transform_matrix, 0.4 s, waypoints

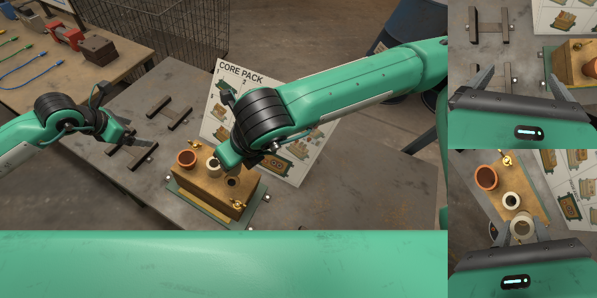R 370 -21 238, 21 16 -96, 61 -79 0, 43. L 506 265 174, 41 -40 -82, -70 -72 0, 110. Base. Head 0 57. Camera 125 2 669, 54 0 -84, 0 -100 0
right matrix: 0.764 0.609 0.213 0.370 0.587 -0.793 0.163 -0.021 0.268 0.000 -0.963 0.238; gripper: 0.043
left matrix: 0.589 -0.698 0.407 0.506 -0.574 -0.716 -0.398 0.265 0.569 0.001 -0.822 0.174; gripper: 0.110
base: 0.000 0.000 0.000
head: 0.000 0.995

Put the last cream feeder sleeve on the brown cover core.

right matrix: 0.765 0.608 0.211 0.366 0.586 -0.794 0.164 -0.019 0.267 -0.002 -0.964 0.185; gripper: 0.037
left matrix: 0.589 -0.698 0.407 0.506 -0.575 -0.716 -0.397 0.264 0.569 0.000 -0.823 0.174
head: 0.000 0.993
